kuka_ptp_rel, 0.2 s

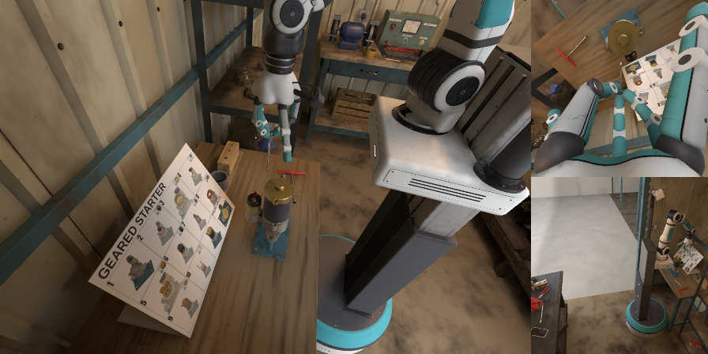R joints -25 4 126 -1 50 12, 422 169 1165, 1 -1 -100, 97 24 1, 6, tips 0 -10 146, 108 -35 134, 7 10 146, -6 8 146, -108 -35 134. Torso joints 832. Camera 325 665 1498, 14 -70 -70, -96 -27 8

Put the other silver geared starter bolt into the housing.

PTP_REL {A1 -6.63, A2 -0.81, A3 1.01, A4 0.21, A5 -0.14, A6 1.68}
GRIP(0.0)
